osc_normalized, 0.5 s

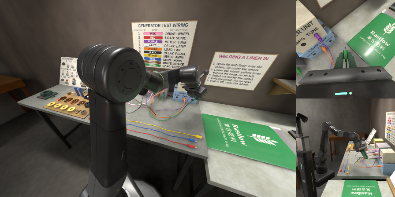R 65 -630 159, -10 -60 -79, -99 16 0, 15. Base. Head -42 34. Camera -105 -61 500, 61 -55 -57, -67 -74 0

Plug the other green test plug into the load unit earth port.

[0.129, -0.255, -0.281, -0.004, -0.002, 0.556, 1.00, 0.000, 0.000, 0.000, 0.000, 0.000]
